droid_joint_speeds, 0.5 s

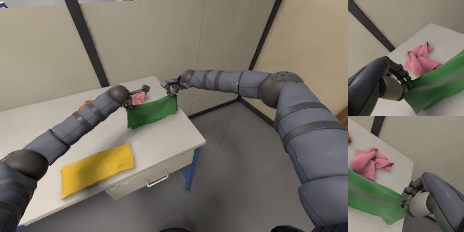R joints 92 23 -111 64 71 -31 46, 751 -104 958, 15 12 -98, 96 23 18, 2, tips 16 42 123, 20 61 126, 4 59 126, -12 52 122, -27 54 110. L joints 63 22 -64 81 22 -76 67, 701 109 957, 19 -4 -98, -96 -23 -17, 0, tips 17 -46 122, 21 -62 126, 5 -60 125, -13 -54 122, -28 -57 110. Torso joints 713. Base. Head -10 45. Camera 131 -14 1427, 70 -12 -71, -17 -98 0

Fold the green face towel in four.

[-0.10, -0.20, 0.12, -0.43, 0.31, 0.00, -0.44, 1.00, 0.000, 0.000, 0.000, 0.000, 0.000, 0.000, 0.000, 0.000, 0.000, 0.000, 0.000, 0.000, 0.000, 0.000, 0.000, 0.06, -0.09, 0.03, -0.29, 0.04, 0.16, -0.13, 1.00, 0.000, 0.000, 0.000, 0.000, 0.000, 0.000, 0.000, 0.000, 0.000, 0.000, 0.000, 0.000, 0.000, 0.000, 0.000, 0.000, 0.000, 0.000, 0.000, 0.00, 0.00]
